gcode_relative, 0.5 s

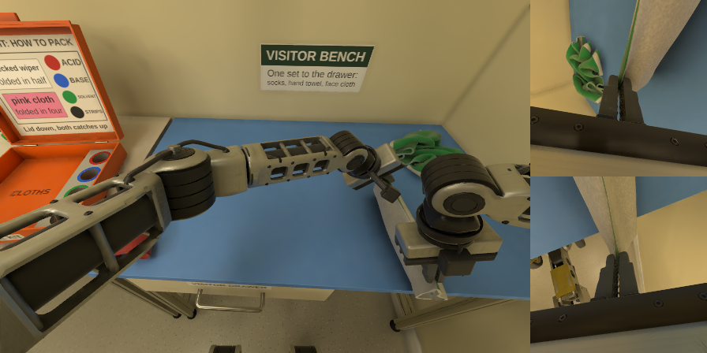R 239 -296 904, -21 -31 -93, -5 -94 33, 4. L 465 -302 901, 23 -73 -64, 3 66 -75, 5. Base. Head 0 48. Camera 119 0 1294, 67 0 -74, 0 -100 0

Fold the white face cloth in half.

T1 G91 G1 X2.6 Y65.2 Z-44.8 A-2.5 B-2.4 C1.0 S0.0
T2 G91 G1 X3.9 Y62.0 Z-42.6 A11.4 B3.0 C-2.7 S6.7
